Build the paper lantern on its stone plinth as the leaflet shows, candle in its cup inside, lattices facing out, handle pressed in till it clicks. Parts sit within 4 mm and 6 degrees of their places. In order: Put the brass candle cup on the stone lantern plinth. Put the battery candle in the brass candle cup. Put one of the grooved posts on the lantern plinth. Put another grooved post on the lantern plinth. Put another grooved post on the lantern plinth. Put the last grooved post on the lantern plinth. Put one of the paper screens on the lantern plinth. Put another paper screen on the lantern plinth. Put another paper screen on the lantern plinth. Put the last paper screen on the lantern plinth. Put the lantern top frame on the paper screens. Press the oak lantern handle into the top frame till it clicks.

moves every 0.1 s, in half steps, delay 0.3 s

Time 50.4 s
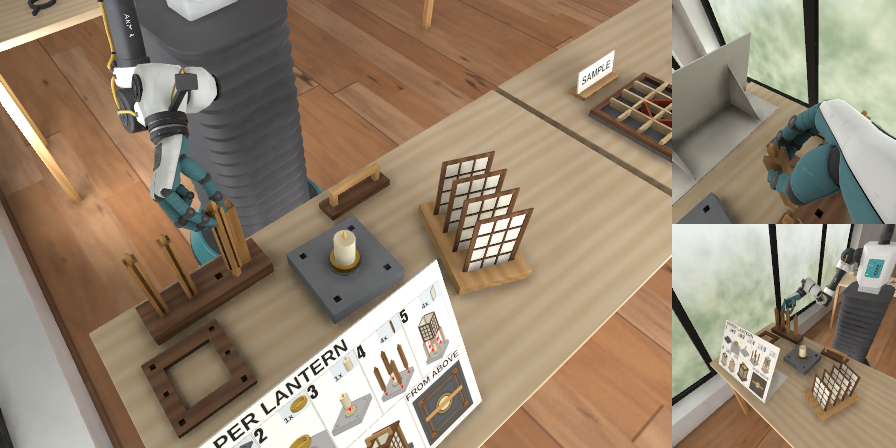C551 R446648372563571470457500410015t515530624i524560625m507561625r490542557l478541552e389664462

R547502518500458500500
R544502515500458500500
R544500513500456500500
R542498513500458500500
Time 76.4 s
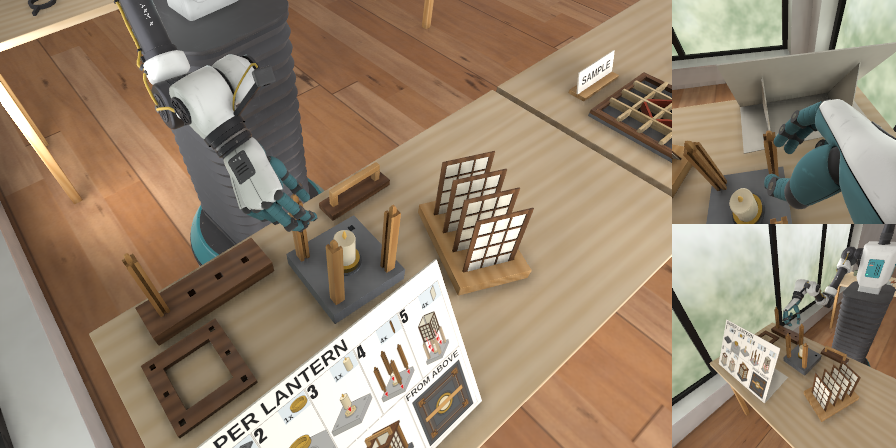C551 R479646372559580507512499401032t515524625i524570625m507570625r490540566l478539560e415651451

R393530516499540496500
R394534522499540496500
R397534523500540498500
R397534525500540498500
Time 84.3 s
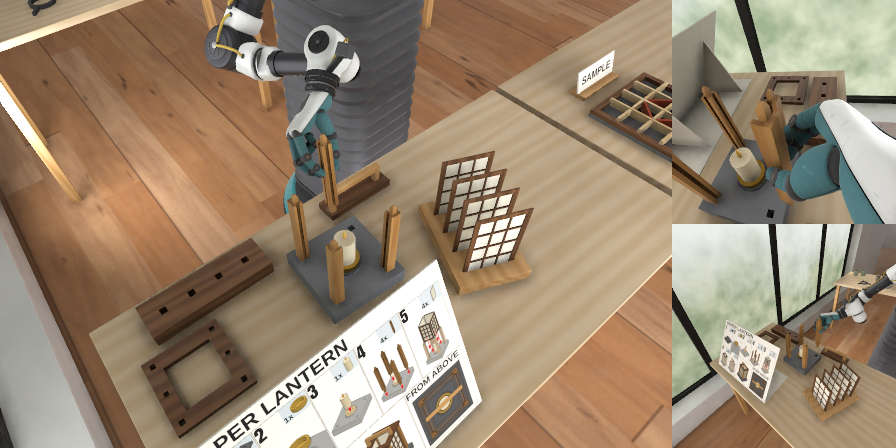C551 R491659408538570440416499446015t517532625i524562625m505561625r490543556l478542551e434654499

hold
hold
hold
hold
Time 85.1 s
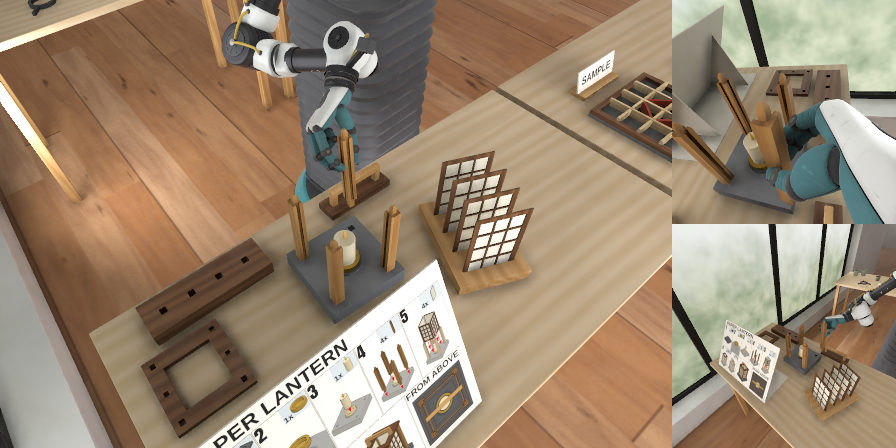C551 R498659411539570440416500446015t517532625i524562625m505561625r490543556l478542551e444654503

hold
hold
hold
R506508480498494502500
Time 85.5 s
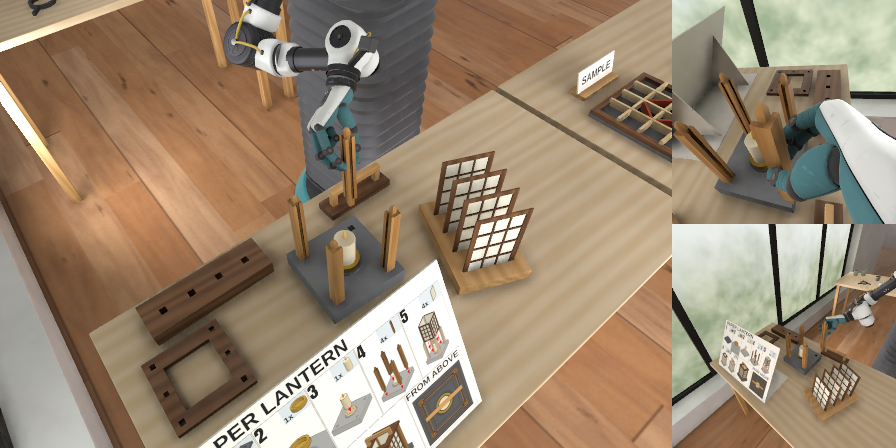C551 R499659412538570440416500446015t516532625i524562625m505561625r490543556l478542551e445654503

R509522459497490505500
R508530453497490505500
R505528466497492503500
R503516485
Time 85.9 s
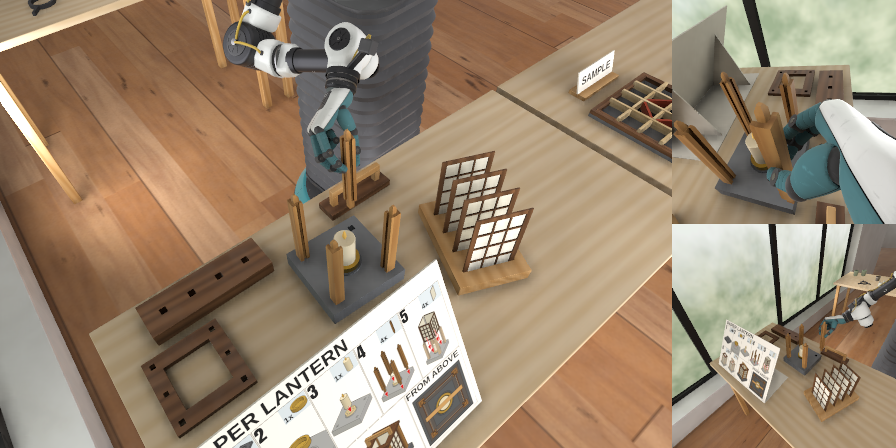C551 R499660409539570441417499444015t516532625i524562625m505561625r490543556l478542551e445654503

R502506498t500517494
hold
hold
hold
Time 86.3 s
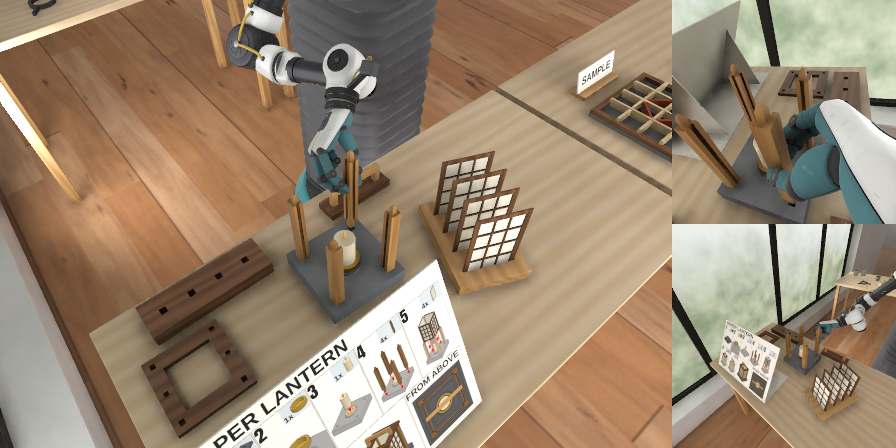C551 R500665403541570441420496440015t516532625i524562625m505561625r490543556l478542551e447655502

R502498502
R502502502500500498500
R502504502
R502508502
R502508502
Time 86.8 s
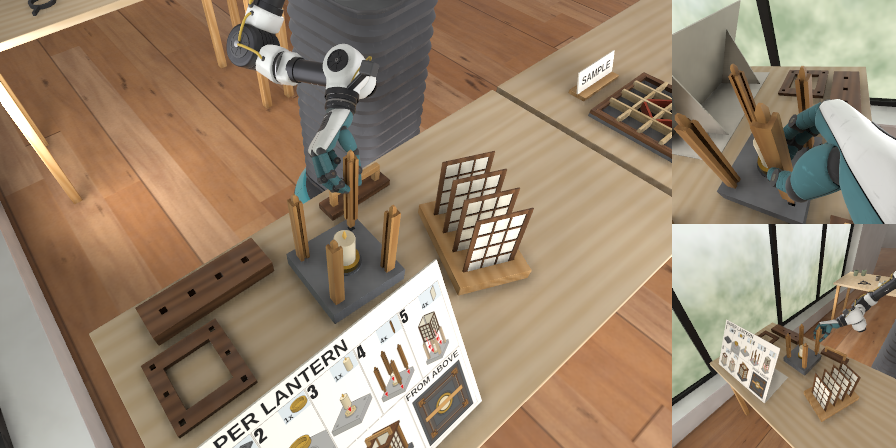C551 R500666403541570441420496440015t515532625i524562625m505561625r490543556l478542551e447655502

R502510502
R502510502
R500510502
R500510502
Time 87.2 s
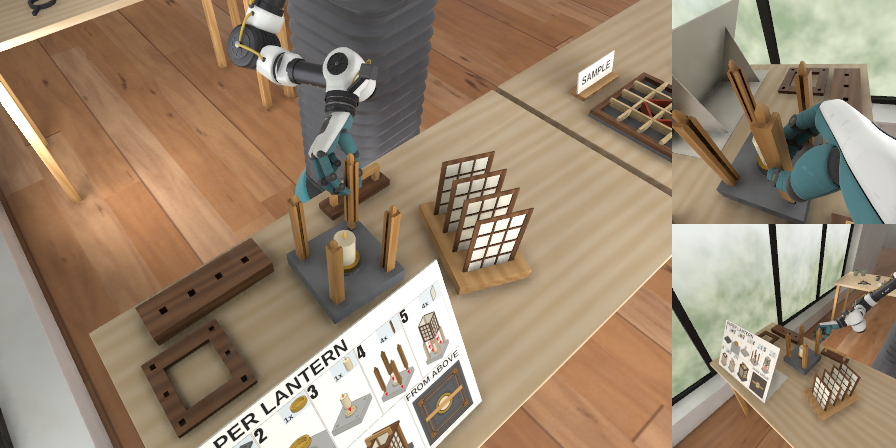C551 R500668403541570441420497440015t515532625i524562625m505562625r490543556l478542551e447656503

R502510502
R502510502
R502508502
R500508502
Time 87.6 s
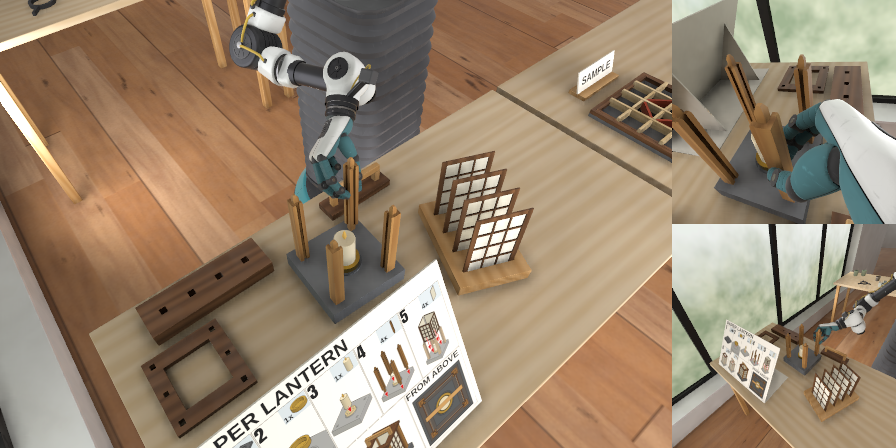C551 R500670403541570441420497440015t515532625i524562625m505562625r490543556l478542551e448656504

R500510502
R500510502
hold
R502500502
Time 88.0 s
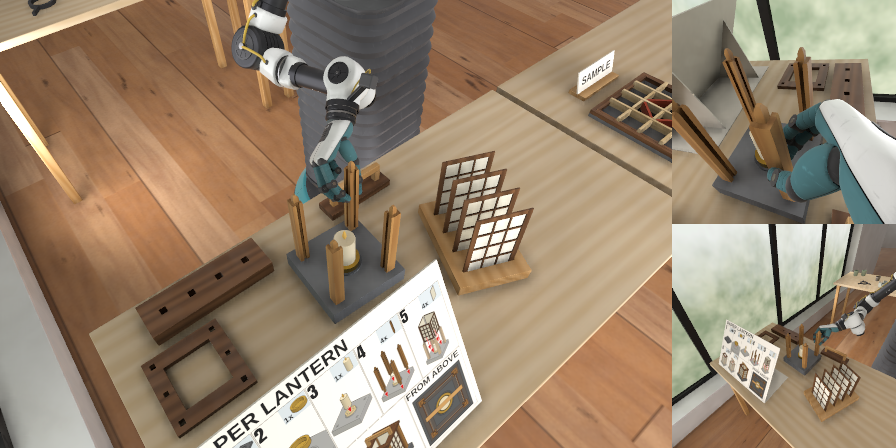C551 R500672403541570441420497440015t515532625i524562625m505562625r490543556l478542551e449657506

hold
hold
Rt500512496i499494498m500493497
Rt500503499i500498499m500498499
Rt500499500i500501500m500501500
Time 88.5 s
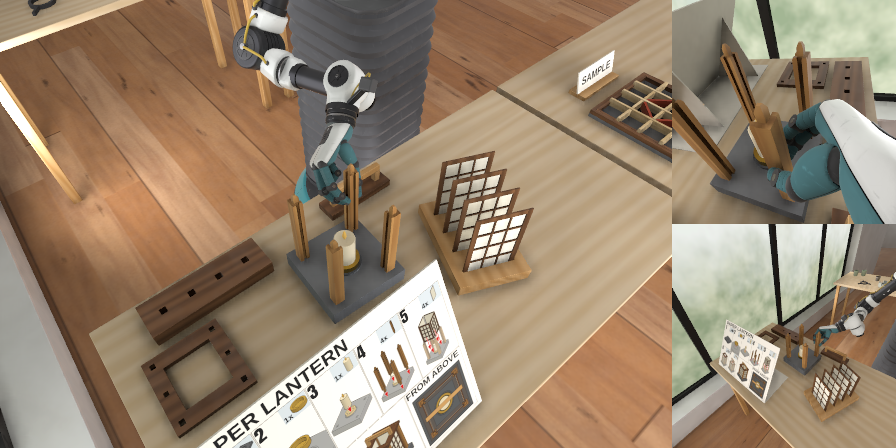C551 R500674403541570441420497440015t515532624i524562625m505562625r490543556l478542551e449658506

Rt500497500i500504500m500504500
Rt500495500i500506500m500506500
Rt500492500i500508500m500508500r500500503l500499501
Rt500494500i500505500m500505500r500499504l501498505
Rt500497500i500502500m501502500r500498507l500498504
R499492504r500499504l501499506
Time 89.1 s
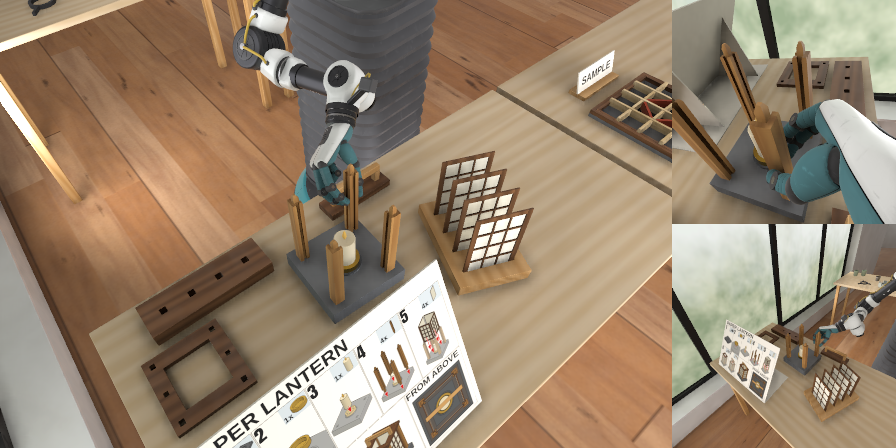C551 R500674403541570441420497440022t515528625i524566625m506565625r490543556l478542551e449658506

R489478517500502500500t500501500r500500503
R482462531r500500502l501500504
R480454539500498502500r500500502l500500502
R487458544503494503500
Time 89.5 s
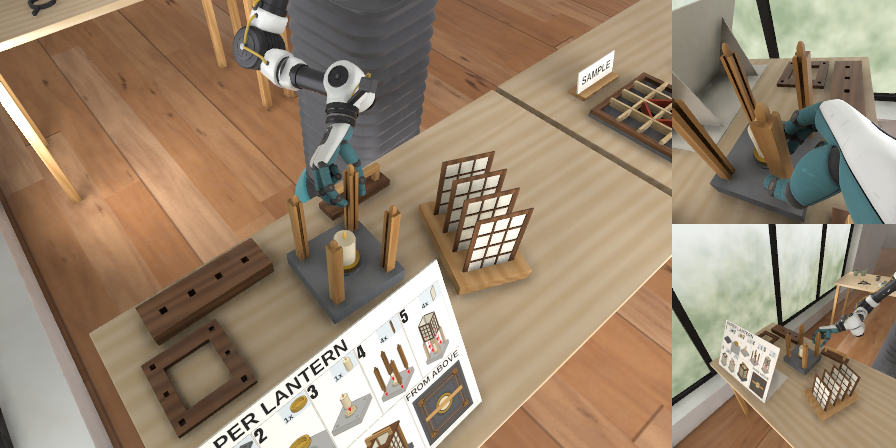C551 R500674403541570441420497440032t515523625i524570625m506570625r490541562l478539556e449658506

R509470551510488508500r500499501
R535482554515482513500r500499501
R554488549518474516500
R562490537517470519500r500499501
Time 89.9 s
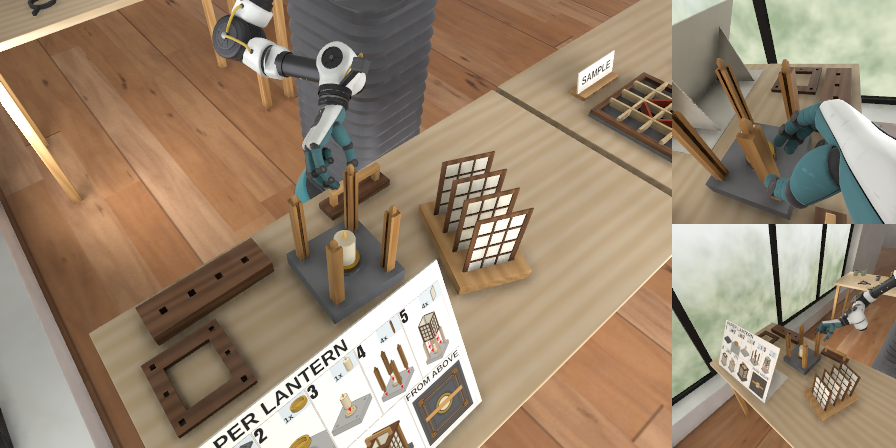C551 R496667410541570442420496440031t515524625i524570625m507570625r490542564l478539559e437650505

R564488520515466519500
R564484504515466519500
R565478489512464518500
R567476479510462516500
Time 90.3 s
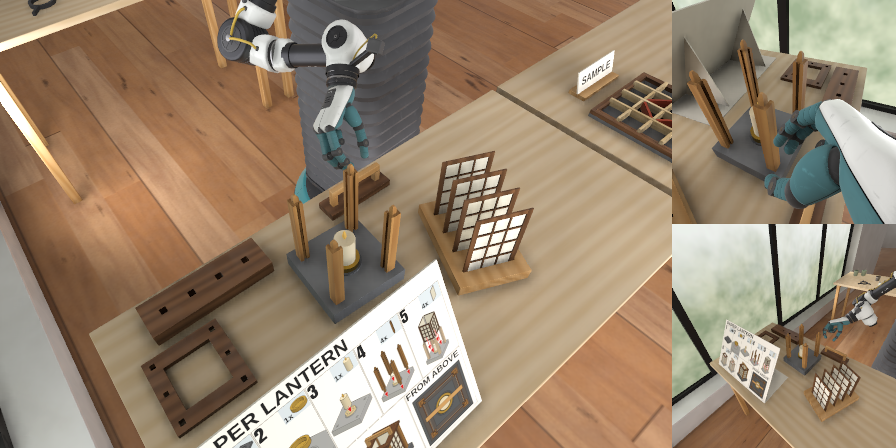C551 R504665420541580456431496428031t515524625i524570625m507570625r490540565l478539559e443655507

R567476471508462517500
R566476467506462517500
R571476470506464519500
R574478475504464520500
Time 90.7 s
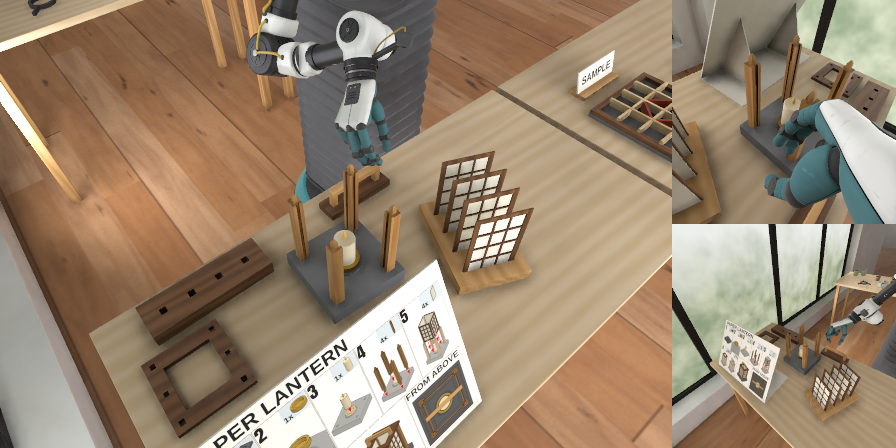C551 R516662419540588473451496413031t515524625i524570625m507570625r490540566l478539559e459661503

R578480482503466522500
R579484486503466522500
R582484490501466524500
R581484488499466525500
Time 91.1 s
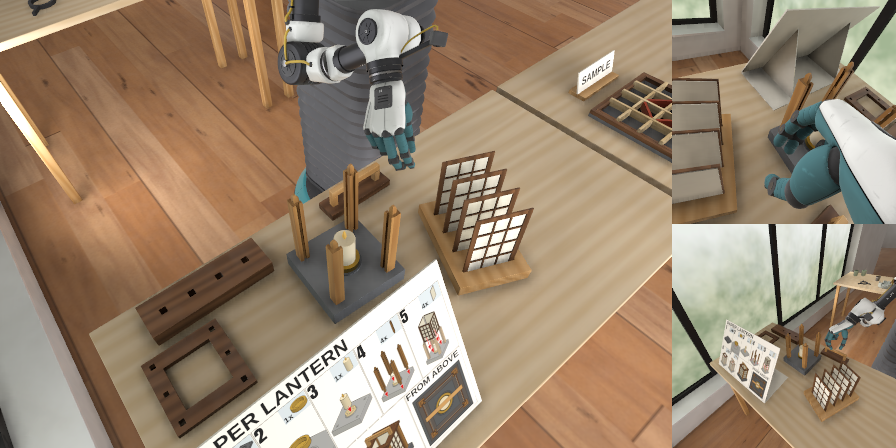C551 R530658413534593487474496404031t515524625i524570625m507570625r490540566l478539559e478661495

R581486488497468525500
R579488486497468525500
R575490485497470523500
R566494483497472521500
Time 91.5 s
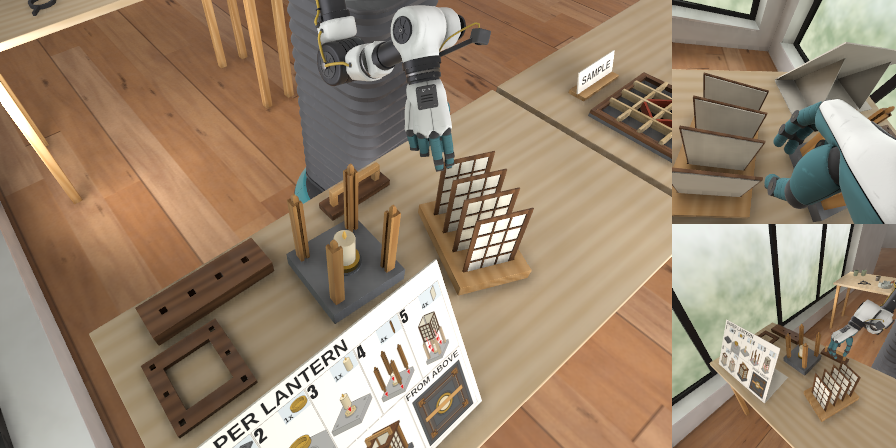C551 R545656411521598495497495400031t515524625i524570625m507570625r490540566l478539559e501658492

R548506487495480515500
R531512493496486509500
R514510499
hold
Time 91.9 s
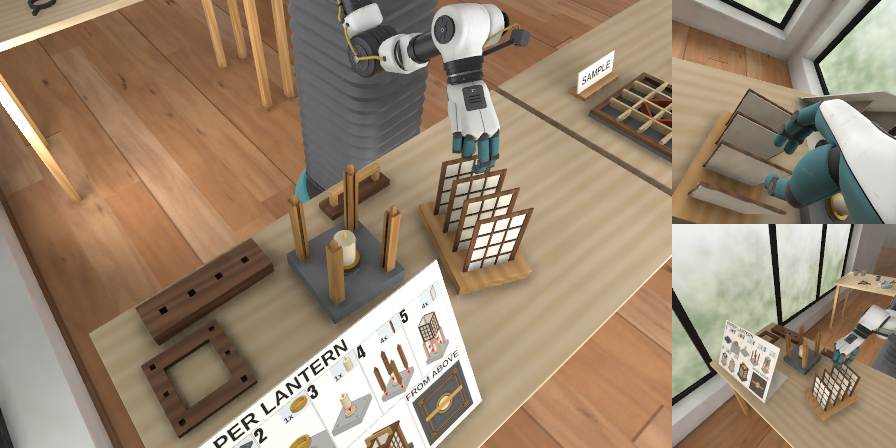C551 R559655407505600496519495402031t515524625i524570625m507570625r490540566l478539559e517651490

R501498504500500500500
hold
Rt500502500m500499500
R499508504t500506500i500496500m500495500
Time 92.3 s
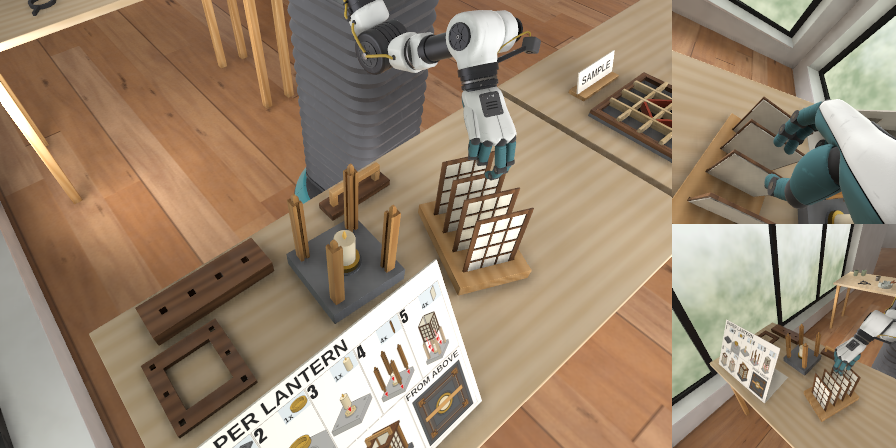C551 R563657405501600495525495403031t515524625i524570625m507570625r490540566l478539559e520649491

R497526505
R497540505t500505500i500496500m500495500
R499538504i500496500
R501526504t500503499i499500500
R501510504t500508498i499497500m500496499r500501498l501500499
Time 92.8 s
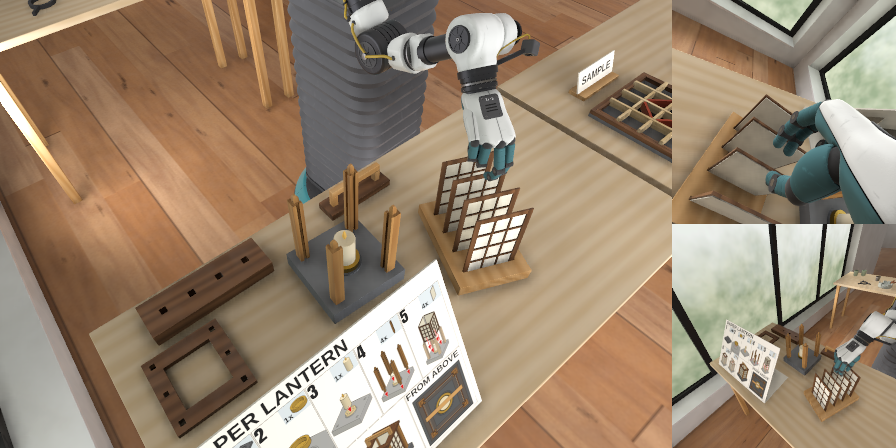C551 R563659406501600495525495403024t515528625i524567625m507566625r490540566l478539559e520650492

Rt499500500i500498500m500499500r500501500l501500500
hold
Rt500496501m500502501r500500501
hold
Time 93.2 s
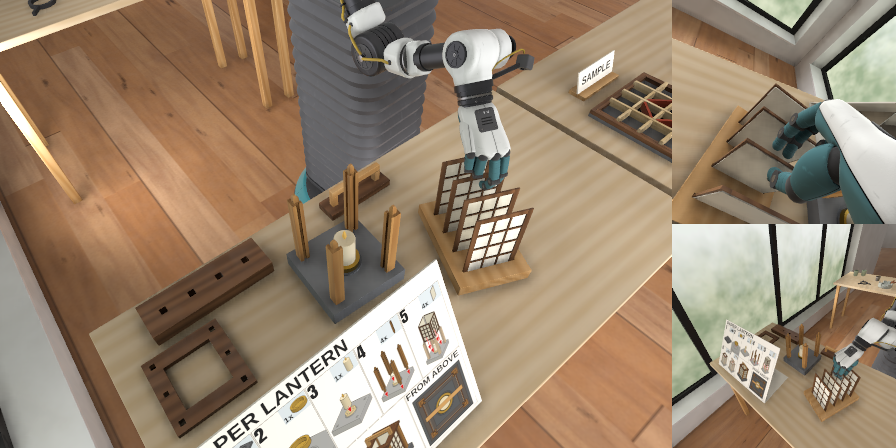C551 R563665406501600495525495403016t515533624i523565625m506563625r490540566l478539559e518652493

hold
R498496502
hold
hold
R499496504
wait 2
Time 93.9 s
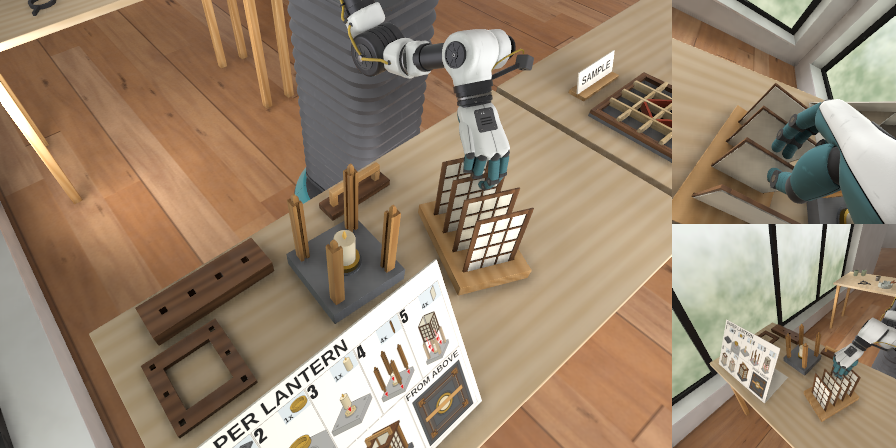C551 R562665406501600495525495403017t515531624i524563625m507563626r490541566l479539559e518653493

Rt500506500i498497500m498497500
Rt502513497i498493498m498493497
Rt502513497
Rt502514496i499493498m499493497
Rt502513496i499493498m500494497
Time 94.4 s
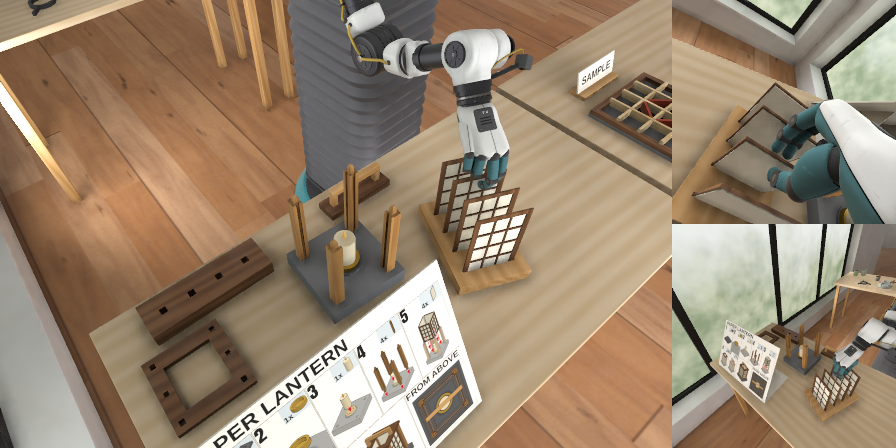C551 R562665406501600495525495403013t515533624i523561625m505562626r490541566l479539559e518653494

Rt502514494i499493497m500494497
Rm500494497
hold
hold
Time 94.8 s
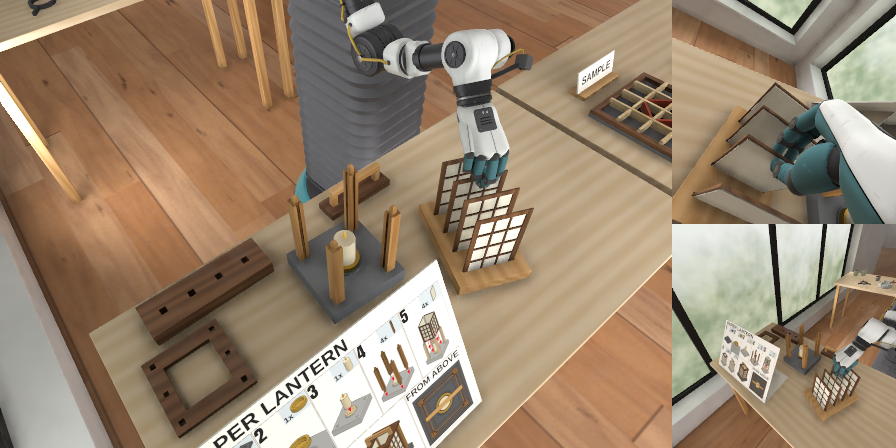C551 R562665406501600495525495403000t517542623i522557624m504557623r490541566l479539559e518653494

R500470502
R498442502500498502500
R487416495500494502500
R469410491500492502500
R452400480500488500500
R443396476500484500500
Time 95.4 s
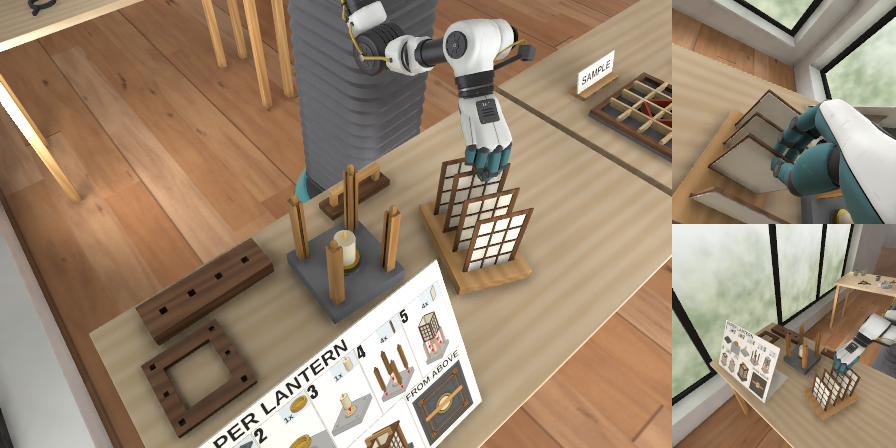C551 R562659406501600495526495404000t517543622i522558624m504557623r490541566l479539559e519651492

R442392470500482500500
R444390470500482502500
R446390469502482502500
R447390467502482500500
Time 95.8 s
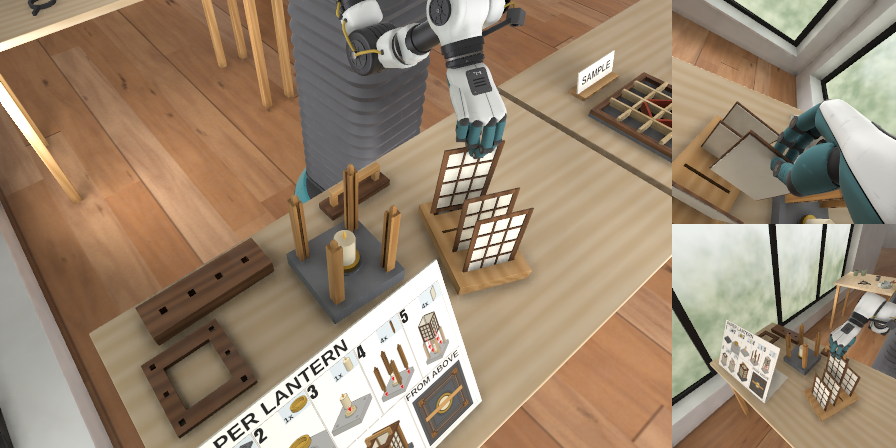C551 R553640402501600495535495406000t517543622i522558624m504556623r490541566l479539559e515645482

R447392463502482500500
R441396458500482500500
R433412449500480500500
R421434440500480500500
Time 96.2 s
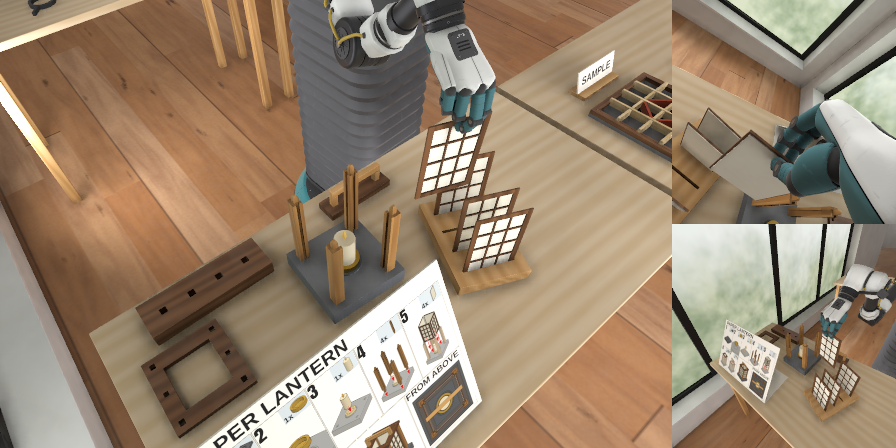C551 R542620395501600497546497411000t517543622i522558624m504556623r490541566l479539559e508632468

R410462436500482500500
R402482436500484500500
R401502440500486502500
R411512448500486500500
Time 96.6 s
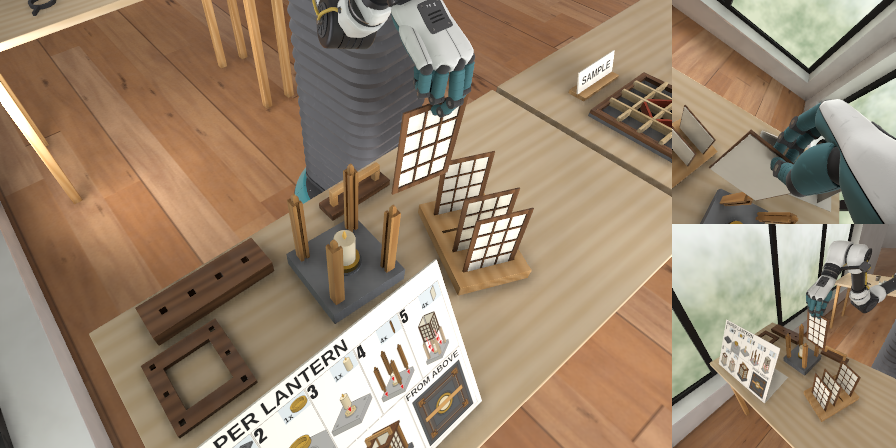C551 R528605384501600498557498418000t517543622i522558624m504556623r490541566l479539559e500615458

R435522465
R461526480498494500500
R485518495
R496506501
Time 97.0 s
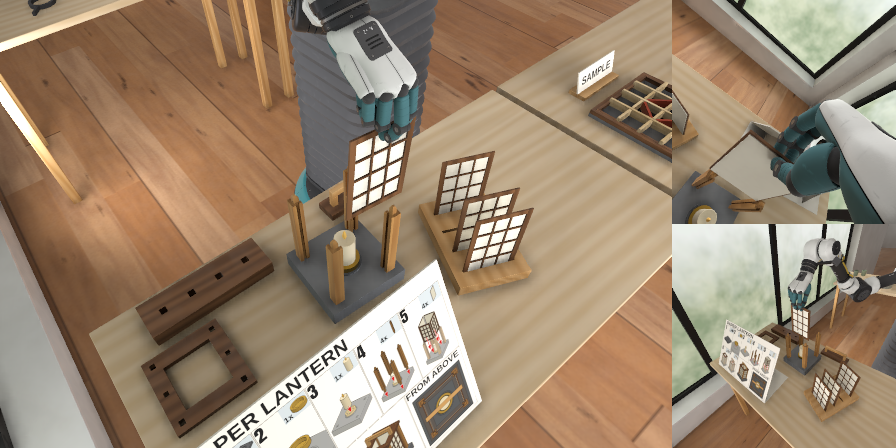C551 R510606372501600499565498424000t517543622i522558624m504556623r490541566l479539559e489605454

hold
hold
hold
R499496504
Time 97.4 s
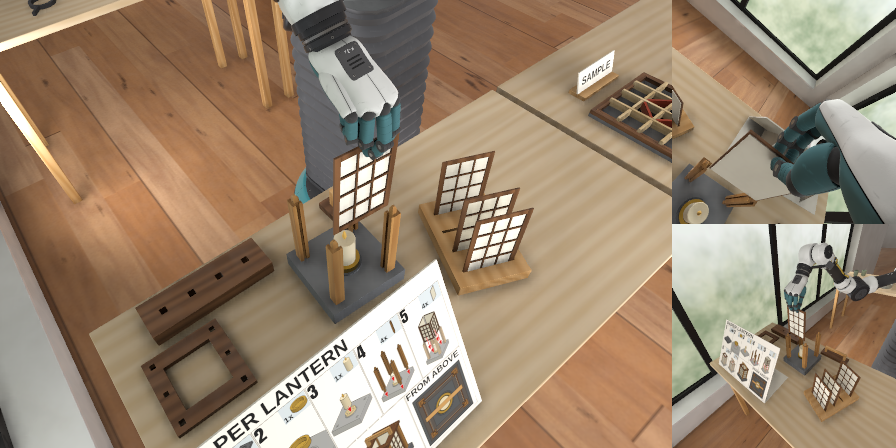C551 R506610370501600498566498425000t517543622i522558624m504556623r490541566l479539559e485605454

hold
R499496506
hold
hold
hold
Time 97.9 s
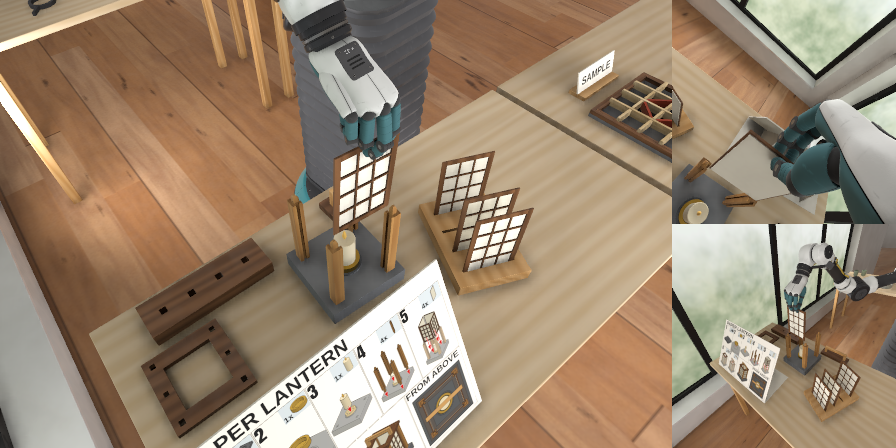C551 R506610370501600498566498425000t517543622i522558624m504556623r490541566l479539559e485605454

R499498504499500496500
R495502505496500493500
R493506506494500491500
R495506505
R499508506
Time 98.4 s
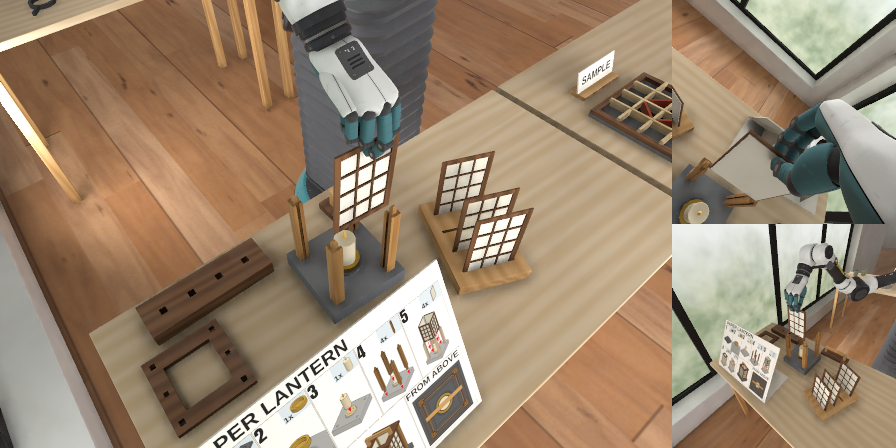C551 R506610371501600498566498425000t517543622i522558624m504556623r490541566l479539559e485605454

R503508505
R503510505
R501508504
R499508504
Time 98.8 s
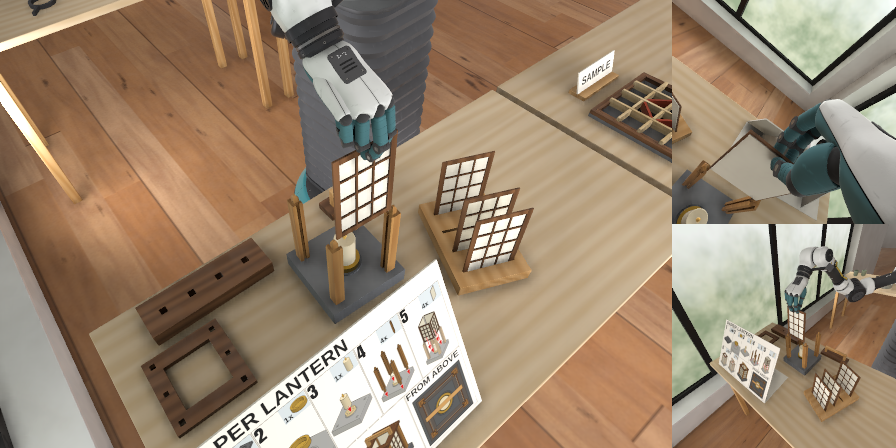C551 R506612371505600495566493425000t517543622i522558624m504556623r490541566l479539559e480609455

R499508504
R499508504
R501510504
R501510504
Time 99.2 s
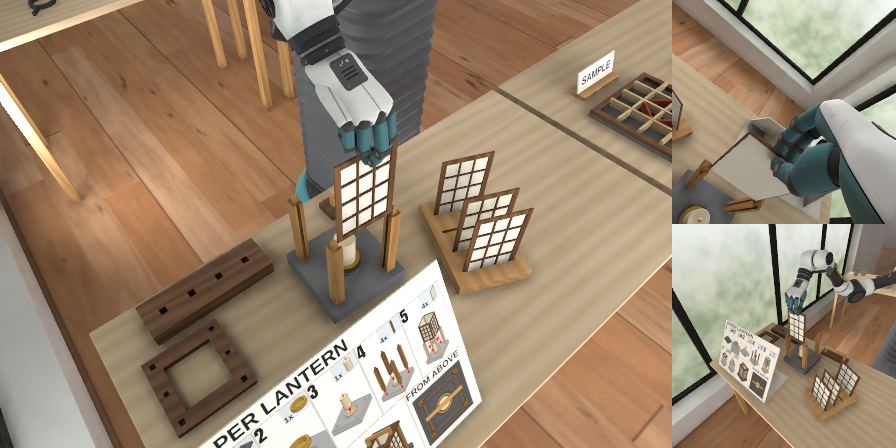C551 R506614371505600496566493425000t517543622i522558624m504556623r490541566l479539559e479611456

R501510504
R499506504
R499504504
hold
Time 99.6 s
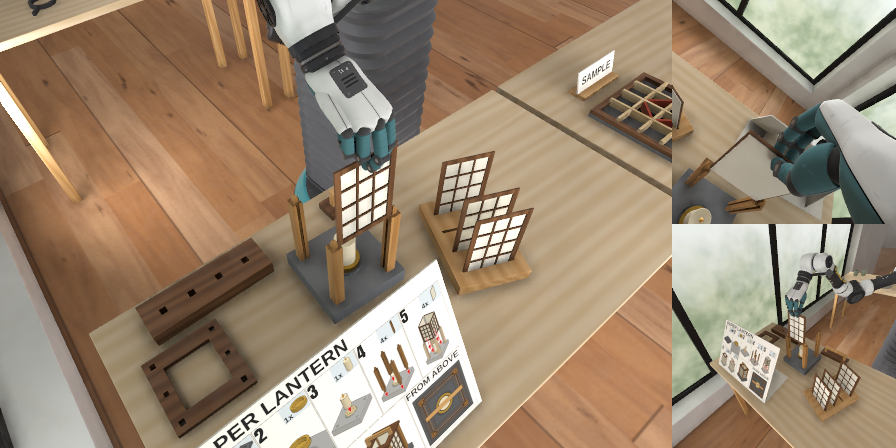C551 R506617371505600496566493425000t517543622i522558624m504556623r490541566l479539559e478613457

hold
hold
R501522504
R501548504
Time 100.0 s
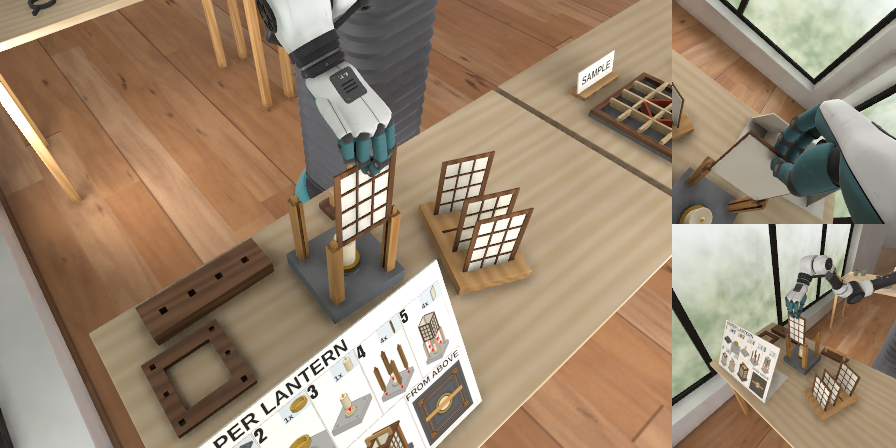C551 R506619371505600496566493425000t517543622i522558624m504556623r490541566l479539559e477614457

R499572504
R498574502
R501582504
R501580504
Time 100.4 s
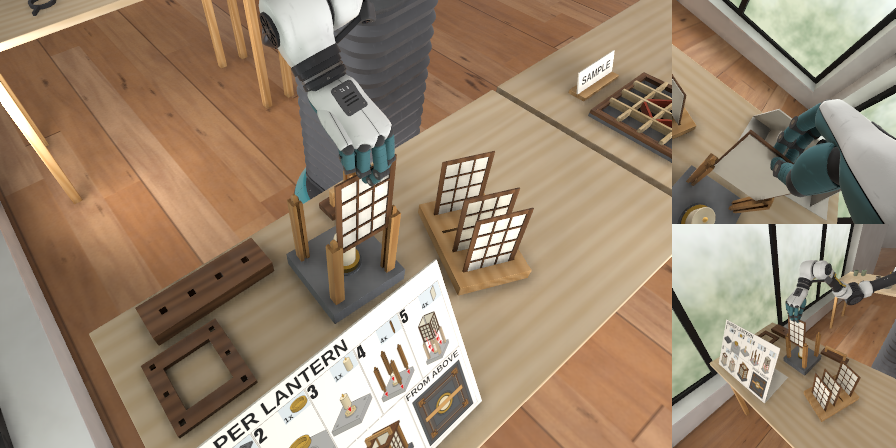C551 R506625371505600496566493425000t517543622i522558624m504556623r490541566l479539559e475616458

R501580504
R501576504
R501570504
R499560504
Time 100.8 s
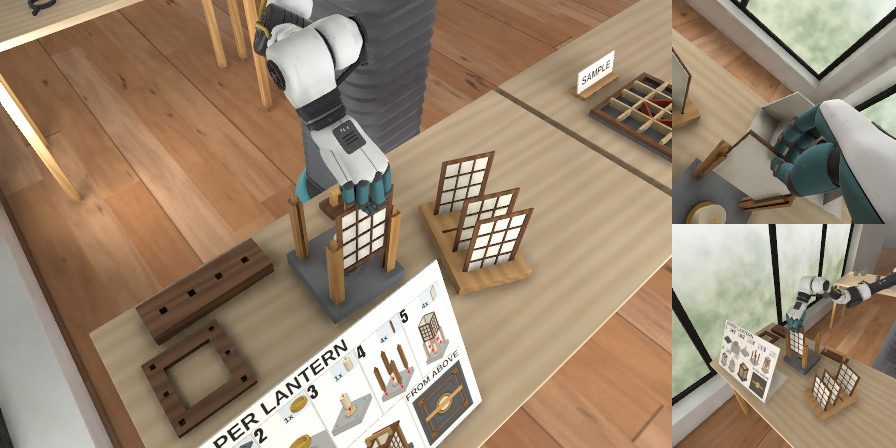C551 R506641371505600496566493425000t517543622i522558624m504556623r490541566l479539559e470624462

R499544504
R501528504
R501512504
hold
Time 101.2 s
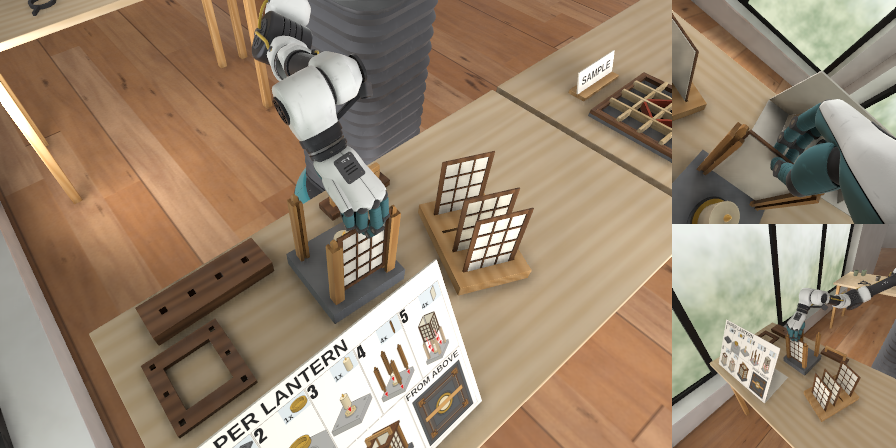C551 R506655371505600496566493425000t517543622i522558624m504556623r490541566l479539559e469629465

hold
hold
Rt501506498i500496499m500497499
R500492502t499500500i500499500m500499500
R500474502t500498500i500502500m500502500
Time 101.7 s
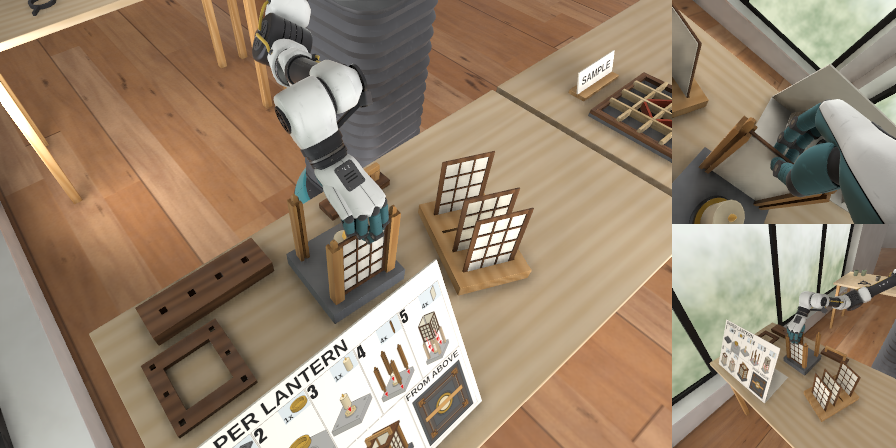C551 R506658371505600495566493425000t517543622i522558624m504556623r490541566l479539559e469631466

R503452503t500498500i500502500m500503500
R510436506502502498500
R522438507503504497500m500501500
R552446511508510492500t499495501m501500501
R581460513513514485500t499493501i501501501m502502501
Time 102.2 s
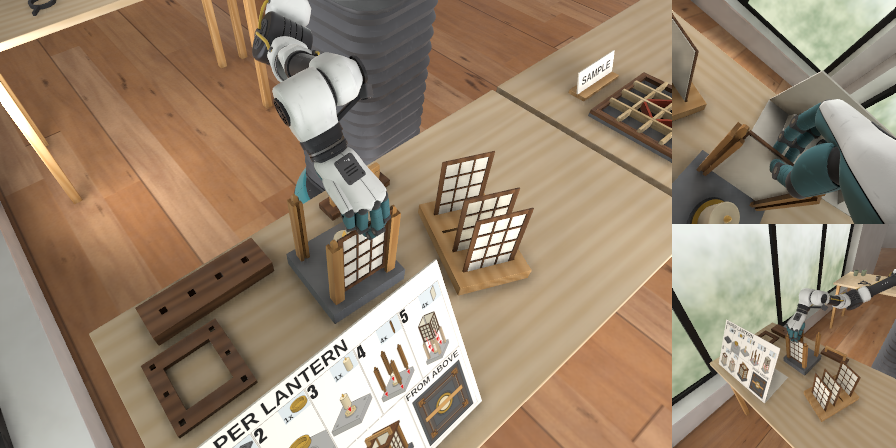C551 R506653371505600496566493425004t517540622i522560624m504559623r490541566l479539559e469629465

R602480516514518480500t499492501i501502501m502503501
R609494519516520480500t499495501i501502501m502503501
R610514523514520480500t499497501m501502501
R606524523512520481500t499498501
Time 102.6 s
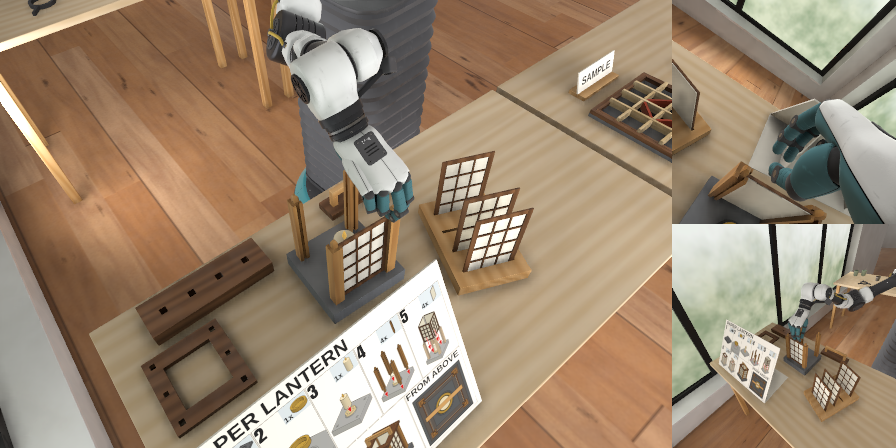C551 R517644372512599501560493420010t516535623i522561625m505560624r490541566l479539559e476627462

R604532524512520481500i501501500
R604528524512520479500
R608526525510520479500
R606522525510522479500
